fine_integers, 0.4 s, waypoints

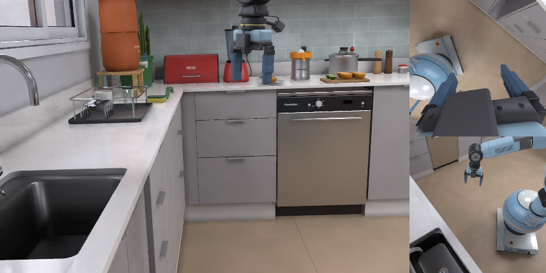R 240 -619 1144, 1 -3 -100, -3 -100 3, 94. Camera 1144 132 1269, -68 -70 -23, -71 70 -3
23958,-61899,114441,31128,-413,237,9400

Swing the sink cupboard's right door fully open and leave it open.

31878,-64981,102804,28351,-3913,2762,9400
